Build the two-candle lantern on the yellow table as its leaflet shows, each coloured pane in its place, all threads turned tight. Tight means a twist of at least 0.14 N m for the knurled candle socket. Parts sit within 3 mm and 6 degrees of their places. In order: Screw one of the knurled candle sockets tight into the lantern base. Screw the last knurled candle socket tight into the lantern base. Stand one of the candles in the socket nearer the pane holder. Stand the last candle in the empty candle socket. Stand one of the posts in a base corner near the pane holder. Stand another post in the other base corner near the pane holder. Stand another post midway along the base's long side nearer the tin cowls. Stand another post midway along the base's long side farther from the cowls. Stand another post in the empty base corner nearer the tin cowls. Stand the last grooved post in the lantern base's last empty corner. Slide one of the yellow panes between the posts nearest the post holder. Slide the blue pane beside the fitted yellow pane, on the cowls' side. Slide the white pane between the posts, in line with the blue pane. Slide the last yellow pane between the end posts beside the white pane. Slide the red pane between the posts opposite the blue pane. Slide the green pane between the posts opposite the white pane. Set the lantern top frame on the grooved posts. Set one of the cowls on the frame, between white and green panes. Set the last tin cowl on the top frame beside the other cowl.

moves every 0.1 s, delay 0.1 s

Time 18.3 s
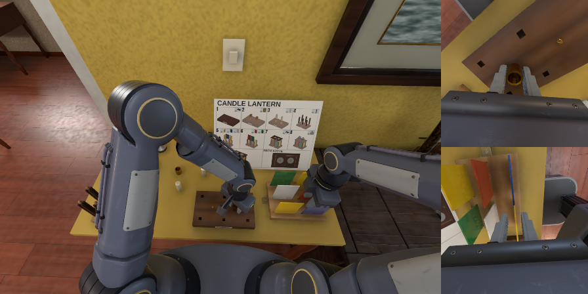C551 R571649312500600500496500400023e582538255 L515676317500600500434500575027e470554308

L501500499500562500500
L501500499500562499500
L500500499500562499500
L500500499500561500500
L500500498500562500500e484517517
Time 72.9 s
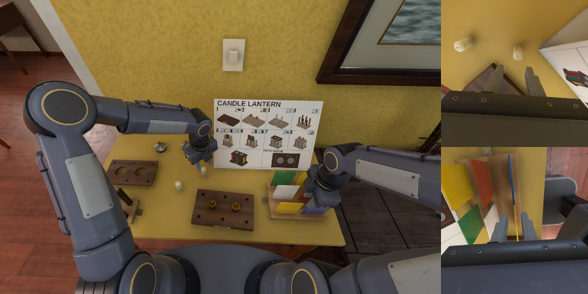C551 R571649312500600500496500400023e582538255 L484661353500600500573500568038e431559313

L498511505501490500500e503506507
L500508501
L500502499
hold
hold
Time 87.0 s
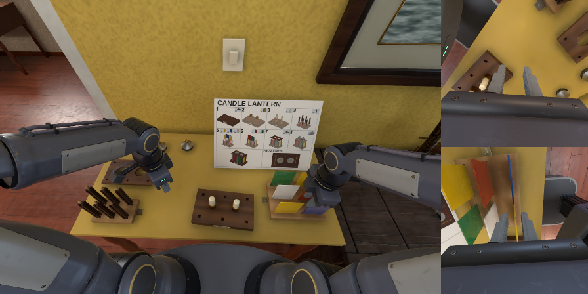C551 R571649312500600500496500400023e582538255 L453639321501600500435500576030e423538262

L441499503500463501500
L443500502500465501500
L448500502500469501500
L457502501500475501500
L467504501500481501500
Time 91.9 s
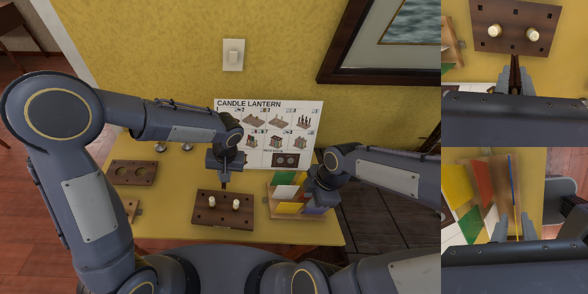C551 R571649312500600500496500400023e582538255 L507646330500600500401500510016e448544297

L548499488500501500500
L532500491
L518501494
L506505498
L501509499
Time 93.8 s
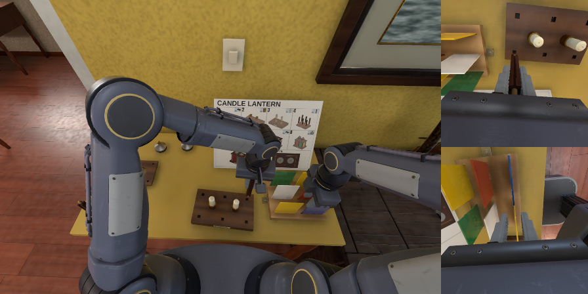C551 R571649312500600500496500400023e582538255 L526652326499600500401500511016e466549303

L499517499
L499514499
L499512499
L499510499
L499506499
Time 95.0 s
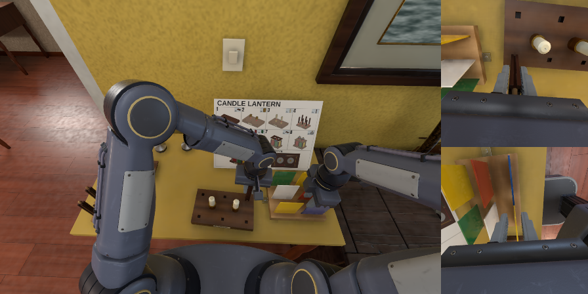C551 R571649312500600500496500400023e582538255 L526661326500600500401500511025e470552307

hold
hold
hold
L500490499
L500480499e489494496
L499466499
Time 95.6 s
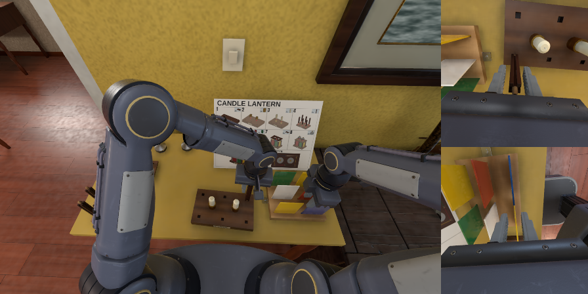C551 R571649312500600500496500400023e582538255 L526659326500600500401500511030e470552306

L497455500
L491450498
L481451496
L466463495
L452475493500499500500
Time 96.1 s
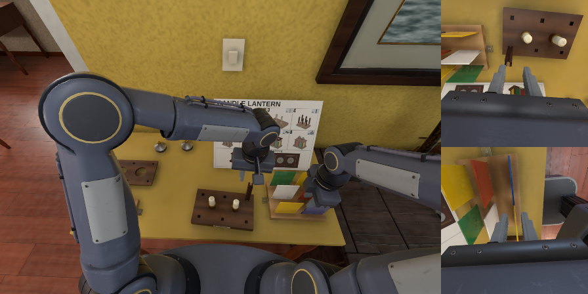C551 R571649312500600500496500400023e582538255 L521636325500600500401500511030e459544298

L441488491
L436495489500499500500
L434500489500498500500
L434500489
L434500490499498501500
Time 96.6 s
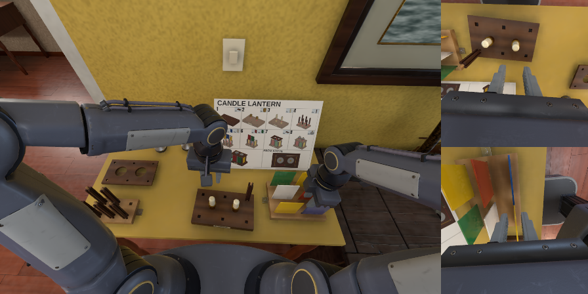C551 R571649312500600500496500400023e582538255 L491632321501600501400501509030e436538281

L433500490
L433500489500498501500
L433500489
L433500489500498500500
L435500490
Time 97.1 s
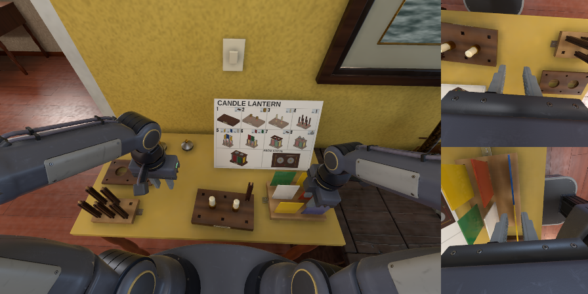C551 R571649312500600500496500400023e582538255 L456632316501600500400501506030e423537257

L435499490500498501500
L434501490
L440509491
L447519492
L459533494500499501500
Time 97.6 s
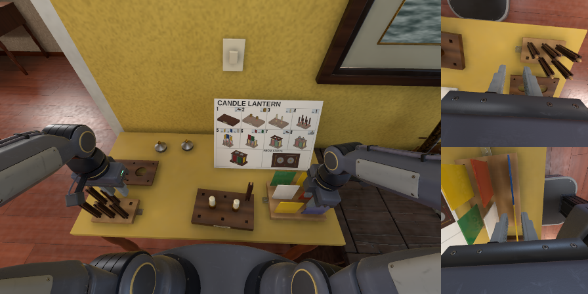C551 R571649312500600500496500400023e583538255 L424634310501600500400501504030e424538241

L472545496
L485552498
L494550500
L499539500
L500526499
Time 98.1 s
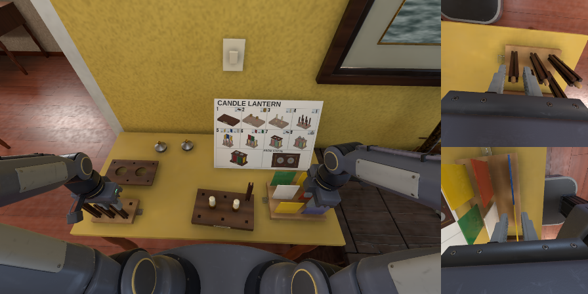C551 R571649312500600500496500400023e583538255 L414658309501600500400501503030e423537258

L500512499
L500504499
hold
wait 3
L501499500
hold
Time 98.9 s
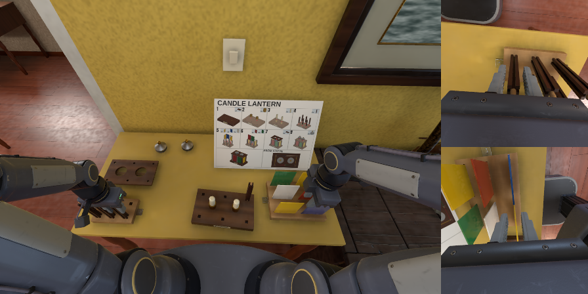C551 R571649312500600500496500400023e583538255 L414662309500600500400500503030e422539266

hold
hold
L500500499500500500477
hold
hold
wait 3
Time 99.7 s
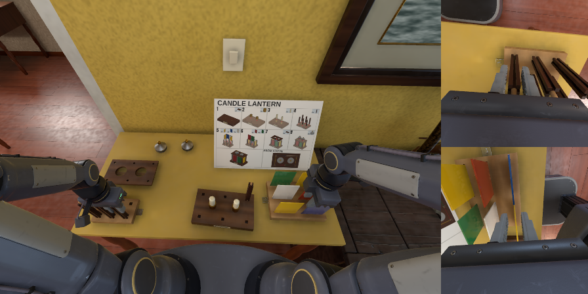C551 R571649312500600500496500400023e583538255 L414663309500600500400500503017e422539266

hold
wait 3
L501491499
L502481499
L507469499
L515464499
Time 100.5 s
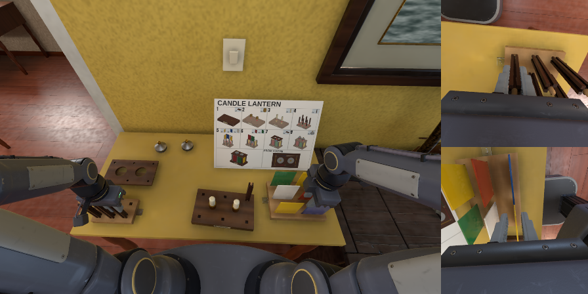C551 R571649312500600500496500400023e583538255 L415659309500600500400500503016e423538262

L529468498
L543477497500501500500
L556488497
L563496497499501499500
L567500496499502499500
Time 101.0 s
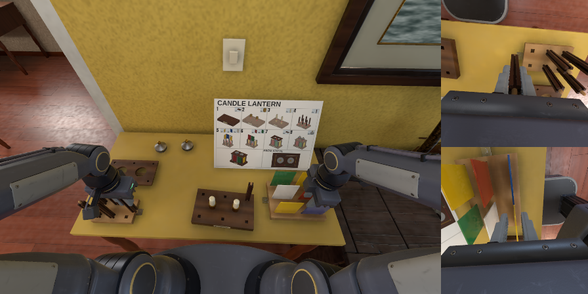C551 R571649312500600500496500400023e582538255 L432645309499600501400499504016e423538248

L568501496
L568501496500502499500
L569500496
L569500496500502499500
L570500496
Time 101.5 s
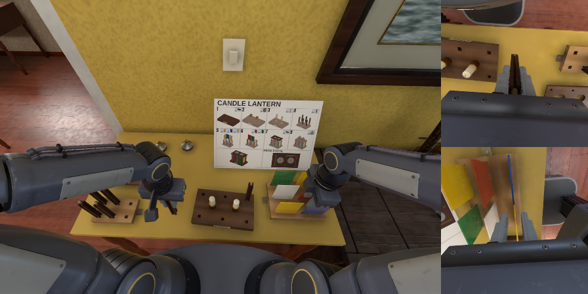C551 R571649312500600500496500400023e582538255 L466645307499600500400499507016e425537263

L569500496500502499500
L569500496
L568501496
L566501496500501499500
L560500496500502499500
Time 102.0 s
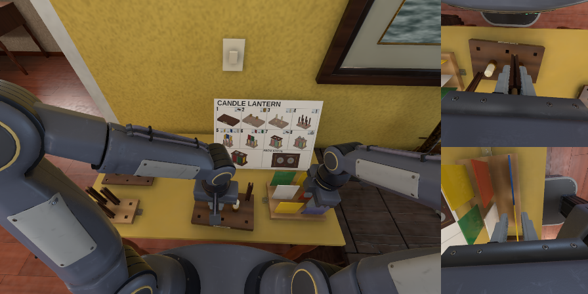C551 R571649312500600500496500400023e582538255 L501645306499600500400499509016e444538285

L550500497
L534501497
L520502498
L507506499
L502509500
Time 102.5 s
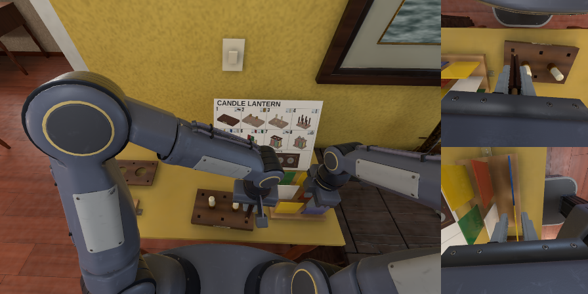C551 R571649312500600500496500400023e582538255 L524646305499600500401499511016e461541292

L499507499
hold
hold
hold
hold
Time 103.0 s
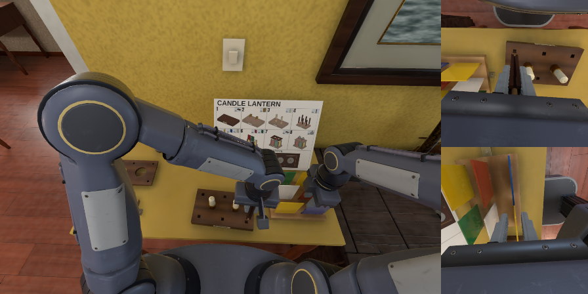C551 R571649312500600500496500400023e582538255 L524648305500600500401500511016e463542294

hold
L498500499
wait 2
L499499499
hold
L499500499
L499505499
L499511499
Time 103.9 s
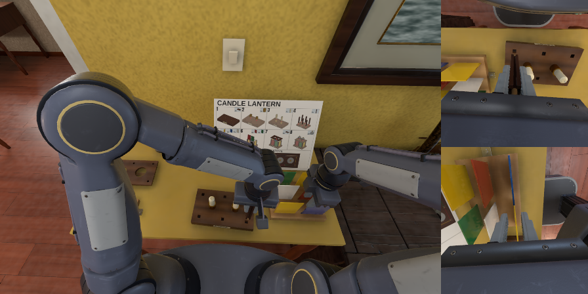C551 R571649312500600500496500400023e582538255 L524649305500600500401500511016e463542294

L500516499
L500518499
L499518499
L499515498
L499512499
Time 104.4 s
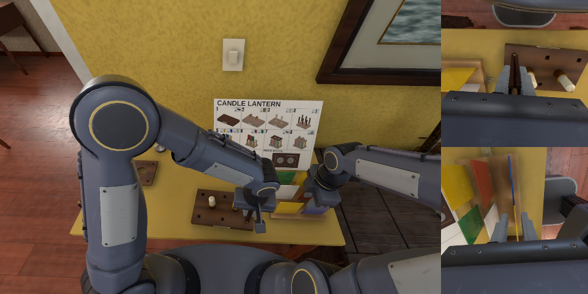C551 R571649312500600500496500400023e582538255 L524658305500600500401500511016e468545296

L499510499
L499506499
hold
hold
L499500499500500500514
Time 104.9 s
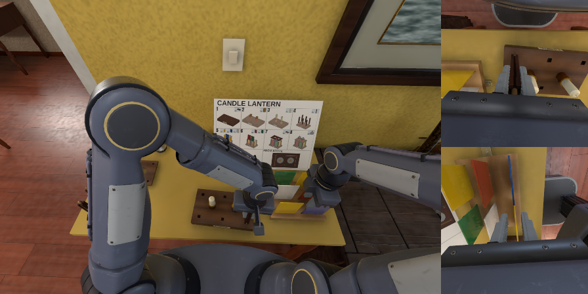C551 R571649312500600500496500400023e582538255 L524661305500600500401500511016e470546298

hold
hold
hold
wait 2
L500491499
L500481499
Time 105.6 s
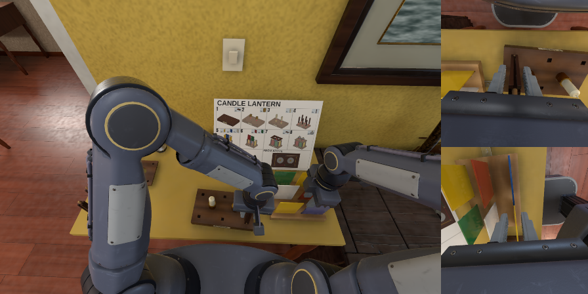C551 R571649312500600500496500400023e582538255 L524661305500600500401500511030e471546298

L499468499
L497459500
L492455500
L483459501
L468471504
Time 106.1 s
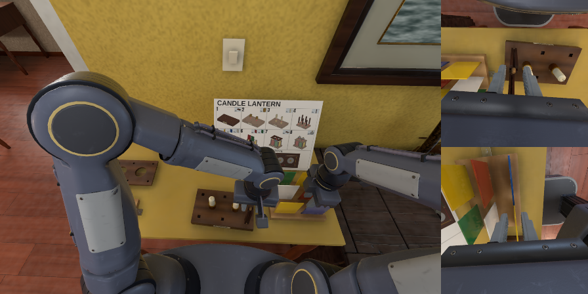C551 R571649312500600500496500400023e582538255 L523645305500600500401500511030e460541291

L455484506
L444493507500499500500
L439498508
L435500508500499500500
L434500508500498500500
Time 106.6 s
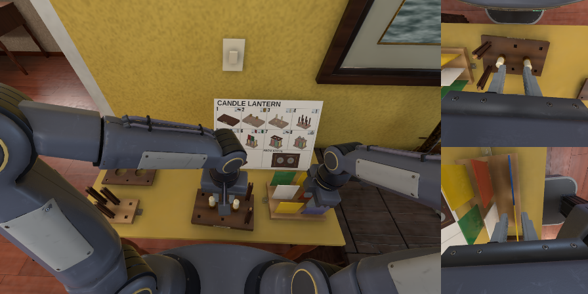C551 R571649312500600500496500400023e582538255 L500636308500600500401500510030e439537280

L435499508
L435500509500499501500
L436500509500499501500
L435500509500498501500
L435499509500498501500
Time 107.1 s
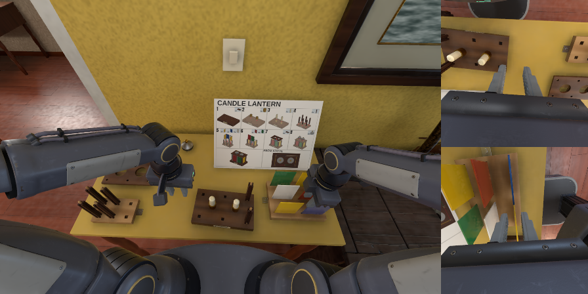C551 R571649312500600500496500400023e582538255 L467636313501600500400501508030e424537261

L435499509
L436500509500499501500
L435500509500498501500
L436500509
L436500510
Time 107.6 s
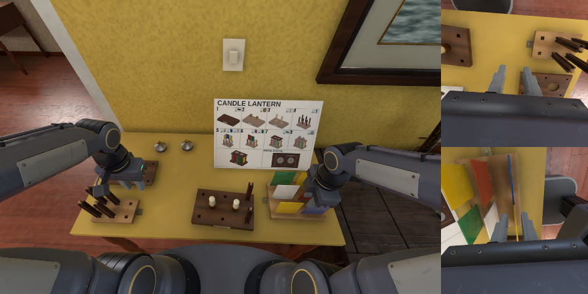C551 R571649312500600500496500400023e582538255 L433636317501600500400501505030e423538251

L442505509500499501500
L449512508
L461525506
L475537504
L488545502
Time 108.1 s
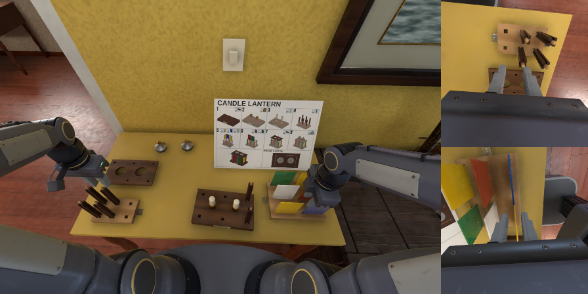C551 R571649312500600500496500400023e583538255 L406641321501600499400501503030e423538260

L496544500
L500536499
L500525499
L501512499
hold
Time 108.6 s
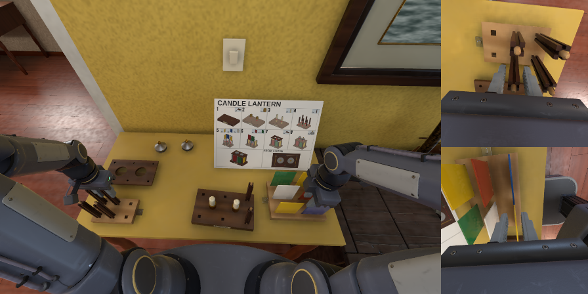C551 R571649312500600500496500400023e583538255 L402661322500600499400500504030e420542276

hold
hold
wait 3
L501499499
hold
hold
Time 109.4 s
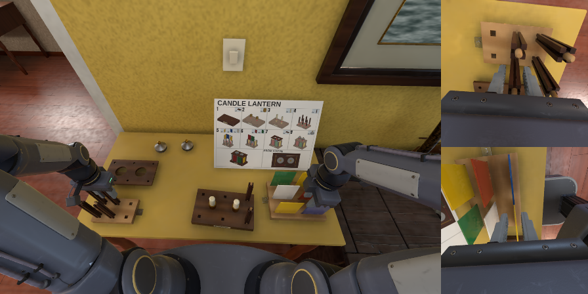C551 R571649312500600500496500400023e583538255 L403662322500600500400500503030e420542277

hold
L500499499501500500477
hold
hold
hold
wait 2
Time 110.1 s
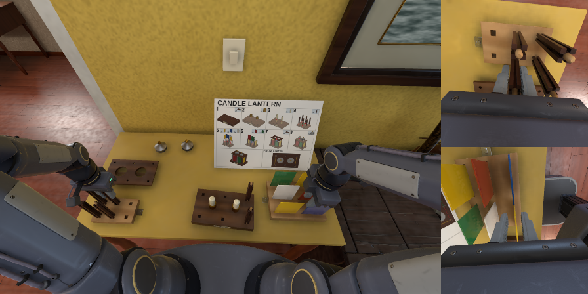C551 R571649312500600500496500400023e583538255 L403662322500600500400500504016e420542277

hold
hold
L500492499
L501482499
L504471499
L511464500
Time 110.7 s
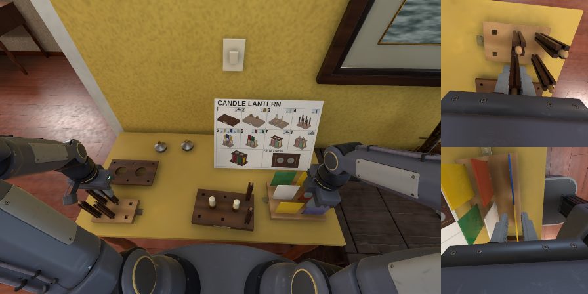C551 R571649312500600500496500400023e583538255 L403658322500600500400500503016e420541274

L524467501
L538476501
L551487502499501500500
L559495503
L564499503500502500500
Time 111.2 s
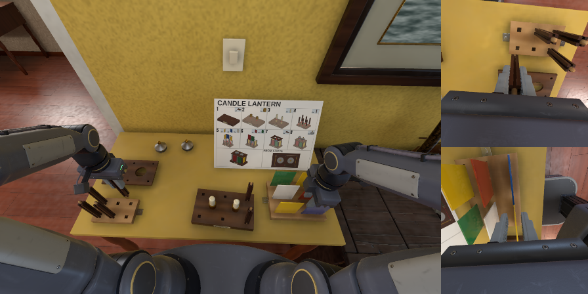C551 R571649312500600500496500400023e583538255 L420645323499600500400499504016e423538262

L566500502
L565500502500502499500
L565500503
L566500503500502499500
L566500503500502499500
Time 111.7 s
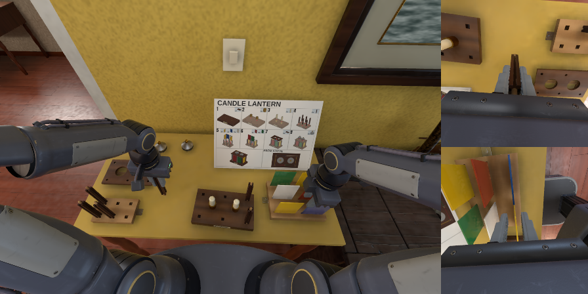C551 R571649312500600500496500400023e582538255 L454645325499600500400499507016e426537269

L567499503500502499500
L566499503
L564500503500501499500
L562500503500502499500
L556499502
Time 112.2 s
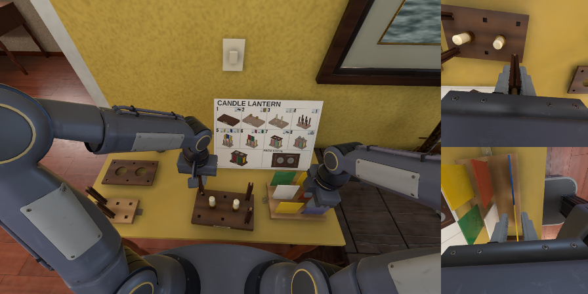C551 R571649312500600500496500400023e582538255 L488645327499600500400499510016e439539285

L545499501
L530500501
L516502501
L506506500
L501509499
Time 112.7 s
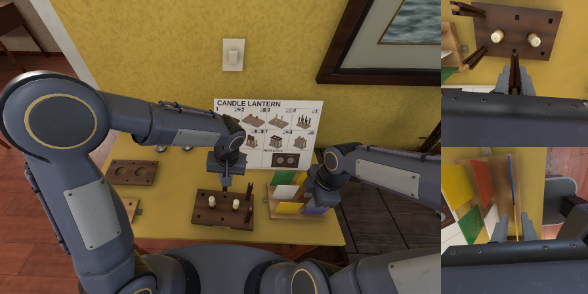C551 R571649312500600500496500400023e582538255 L505646328500600500401500511016e452541293

L499507499
hold
hold
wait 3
L498499499
hold
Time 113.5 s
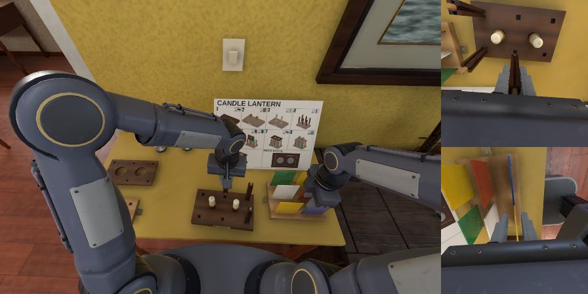C551 R571649312500600500496500400023e582538255 L505648328500600500401500511016e453542294

hold
hold
L499506500
L499512500
L499517500
L499518500
